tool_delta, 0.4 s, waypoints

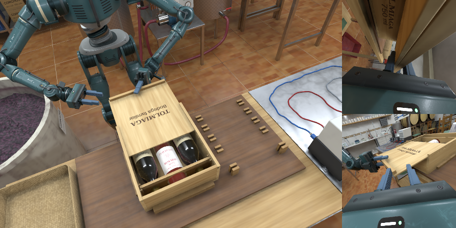R -390 713 704, 98 13 -13, -13 0 -99, 40. L -226 746 750, -28 1 -96, 0 -100 -1, 20. Base. Camera 876, -7 77 64, 100 9 0

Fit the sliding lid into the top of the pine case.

R500500500 L553503565498502501480
